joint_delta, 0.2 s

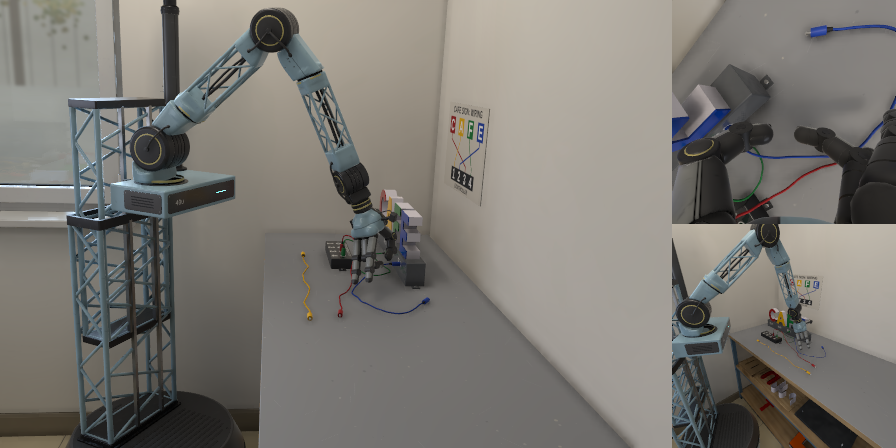R joints -8 41 10 116 55 -1 63, 720 217 79, 36 19 -91, -18 -95 -27, 25, tips 0 -25 158, 30 124 157, 0 23 160, -30 119 162. Torso joints 629. Base. Camera 1334 -1477 630, -41 88 -24, 90 43 4

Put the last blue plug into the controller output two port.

R429504383466534611586501t500500500i500499500m500500500r500506494 B500500500
